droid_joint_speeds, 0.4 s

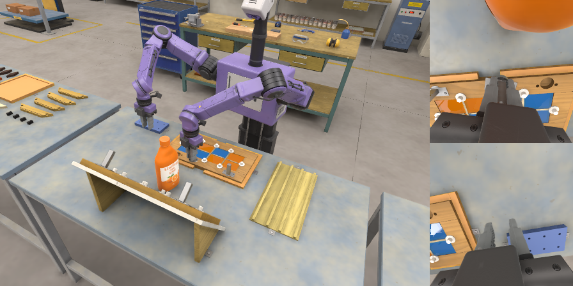R joints 154 59 14 116 -48 -78 46, 441 -349 108, 0 0 -100, 14 -99 0, 28. L joints 123 -4 49 86 -27 -67 75, 466 -50 83, 0 1 -100, -14 -99 0, 16. Torso joints 800. Base. Camera 1169 537 865, -66 -44 -61, -58 82 4

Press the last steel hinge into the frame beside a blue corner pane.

[-0.01, -0.01, 0.01, 0.00, 0.00, 0.00, 0.00, 0.70, -0.28, -0.57, 0.12, -0.68, 0.12, -0.25, 0.74, 1.00, 0.000, 0.000, 0.000, 0.000]
